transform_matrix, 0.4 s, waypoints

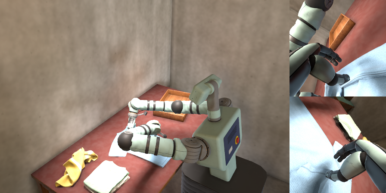R 598 58 67, -1 3 -100, -25 97 3, 34, tips 13 16 105, 18 62 105, 4 63 105. L 443 -5 104, 24 -17 -95, -30 92 -24, 34, tips 13 -16 104, 18 -62 105, 4 -63 105. Base. Camera -288 1127 1151, 51 -70 -50, -82 -58 -2
right matrix: -0.969 -0.246 -0.010 0.598 -0.246 0.969 0.031 0.058 0.002 0.033 -0.999 0.067; gripper: 0.034; thumb: 0.013 0.016 0.105; index: 0.018 0.062 0.105; middle: 0.004 0.063 0.105
left matrix: -0.922 -0.305 0.240 0.443 -0.350 0.920 -0.174 -0.005 -0.168 -0.245 -0.955 0.104; gripper: 0.034; thumb: 0.013 -0.016 0.104; index: 0.018 -0.062 0.105; middle: 0.004 -0.063 0.105
base: 0.000 0.000 0.000

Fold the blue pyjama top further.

right matrix: -0.969 -0.246 -0.011 0.597 -0.246 0.969 0.030 0.058 0.003 0.032 -0.999 0.067; thumb: 0.013 0.016 0.104; index: 0.018 0.063 0.106
left matrix: -1.000 -0.004 0.003 0.335 -0.004 0.999 -0.036 -0.008 -0.002 -0.036 -0.999 0.088; gripper: 0.035; middle: 0.004 -0.062 0.105
